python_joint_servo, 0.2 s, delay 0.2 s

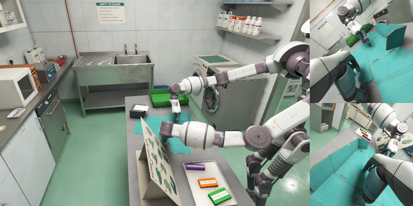R joints 63 27 -57 63 91 -74 -72, 752 -112 22, 1 0 -100, -7 100 0, 59, tips 20 5 153, 20 113 154, 9 54 91. L joints 63 21 -48 48 92 -67 -79, 837 120 16, 11 -13 -98, -11 98 -15, 30, tips 23 -24 140, 23 -93 142, 8 -54 91. Torso joints 563. Base. Camera 823 1061 843, 7 -87 -50, -100 -9 1
right.servo_j([1.099, 0.476, -1.001, 1.104, 1.589, -1.296, -1.260])
right.gripper.move(0.059)
right.move_thumb(0.020, 0.005, 0.153)
right.move_index(0.020, 0.113, 0.154)
right.move_middle(0.009, 0.054, 0.091)
left.servo_j([1.098, 0.373, -0.842, 0.845, 1.597, -1.169, -1.385])
left.gripper.move(0.030)
left.move_thumb(0.023, -0.024, 0.140)
left.move_index(0.023, -0.093, 0.142)
left.move_middle(0.008, -0.054, 0.091)
torso.move(0.563)
base.move(0.000, 0.000, 0.000)

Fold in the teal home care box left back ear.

right.servo_j([1.091, 0.467, -1.000, 1.072, 1.593, -1.289, -1.289])
right.gripper.move(0.057)
right.move_thumb(0.021, 0.005, 0.154)
right.move_index(0.021, 0.110, 0.154)
left.servo_j([1.101, 0.347, -0.843, 0.820, 1.582, -1.151, -1.395])
left.gripper.move(0.021)
left.move_thumb(0.023, -0.029, 0.137)
left.move_index(0.025, -0.086, 0.138)
left.move_middle(0.009, -0.054, 0.087)
torso.move(0.561)
